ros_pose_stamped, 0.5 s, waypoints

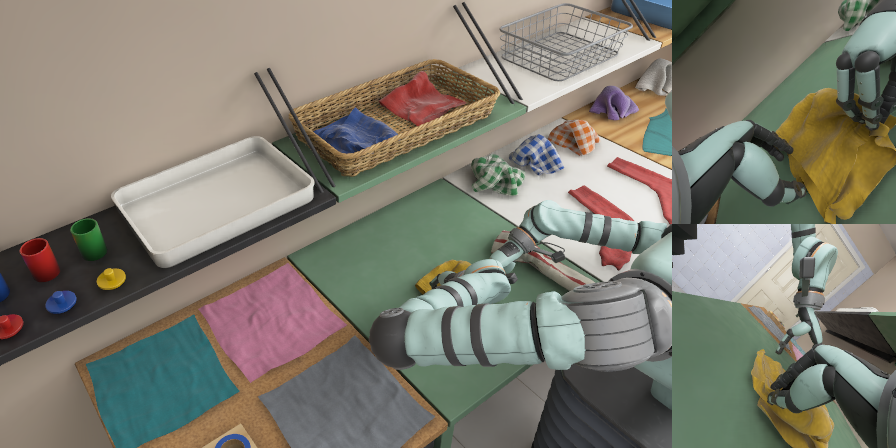R 440 -7 27, 4 42 -90, 7 90 43, 0, tips 13 30 105, 17 42 105, 3 39 106. L 457 100 37, 8 -9 -99, -100 -1 -8, 39, tips 10 -13 104, 20 -64 108, 3 -65 106. Base. Camera -146 796 1028, 64 -42 -65, -58 -81 -4
right_pose: {position: {x: 0.4399, y: -0.0066, z: 0.0267}, orientation: {x: 0.037, y: 0.975, z: 0.218, w: 0.011}}
right_gripper: {position: 0.0000}
right_thumb: {thumb_x: 0.0127, thumb_y: 0.0299, thumb_z: 0.1052}
right_index: {index_x: 0.0169, index_y: 0.0416, index_z: 0.1053}
right_middle: {middle_x: 0.0028, middle_y: 0.0389, middle_z: 0.1060}
left_pose: {position: {x: 0.4571, y: 0.0998, z: 0.0368}, orientation: {x: 0.708, y: -0.704, z: 0.062, w: 0.005}}
left_gripper: {position: 0.0388}
left_thumb: {thumb_x: 0.0102, thumb_y: -0.0129, thumb_z: 0.1039}
left_index: {index_x: 0.0200, index_y: -0.0636, index_z: 0.1083}
left_middle: {middle_x: 0.0025, middle_y: -0.0652, middle_z: 0.1062}
base: {forward: 0.0000, left: 0.0000, turn_left: 0.000}

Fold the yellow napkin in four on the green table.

right_pose: {position: {x: 0.4398, y: -0.0066, z: 0.0268}, orientation: {x: 0.037, y: 0.976, z: 0.214, w: 0.008}}
right_gripper: {position: 0.0002}
right_thumb: {thumb_x: 0.0139, thumb_y: 0.0472, thumb_z: 0.0987}
right_index: {index_x: 0.0164, index_y: 0.0317, index_z: 0.1012}
right_middle: {middle_x: 0.0039, middle_y: 0.0334, middle_z: 0.1028}
left_pose: {position: {x: 0.4385, y: 0.0910, z: 0.0408}, orientation: {x: 0.681, y: -0.731, z: 0.035, w: -0.005}}
left_gripper: {position: 0.0427}
left_thumb: {thumb_x: 0.0103, thumb_y: -0.0110, thumb_z: 0.1036}
left_index: {index_x: 0.0187, index_y: -0.0663, index_z: 0.1055}
left_middle: {middle_x: 0.0028, middle_y: -0.0665, middle_z: 0.1060}
base: {forward: -0.0003, left: 0.0000, turn_left: 0.000}
